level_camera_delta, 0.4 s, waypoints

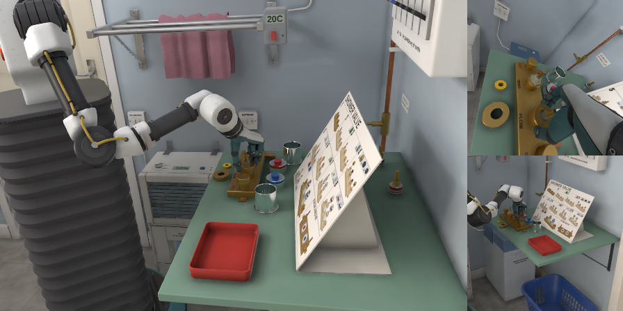R 2 529 1059, 0 100 -1, 72 1 70, 44, tips 16 17 124, 24 75 125, 6 76 125, -10 42 57, -22 41 52. Base. Camera 592, -3 43 90, 100 7 0

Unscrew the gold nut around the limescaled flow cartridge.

R501501500501402501485t500520496i499491499m500490498r500501499l500500500 B500500500
